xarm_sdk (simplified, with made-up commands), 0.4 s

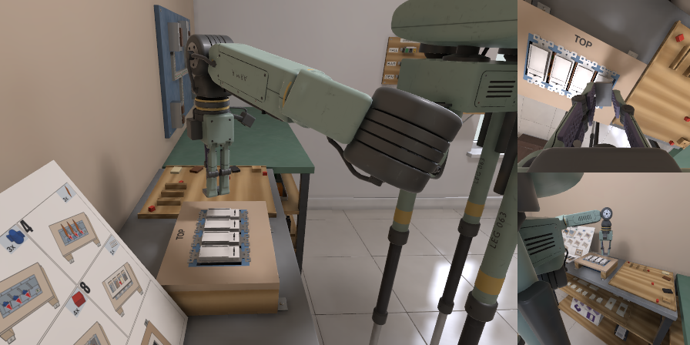R 638 -60 138, 0 -1 -100, 25 -97 1, 27. Base. Camera 700 553 405, -23 -90 -37, -97 23 2
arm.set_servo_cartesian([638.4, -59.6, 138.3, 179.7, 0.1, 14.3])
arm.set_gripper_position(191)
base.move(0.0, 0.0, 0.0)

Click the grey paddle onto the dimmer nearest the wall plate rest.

arm.set_servo_cartesian([651.7, 55.2, 138.2, 179.9, -0.2, -6.9])
arm.set_gripper_position(139)
base.move(0.0, 0.1, 0.0)
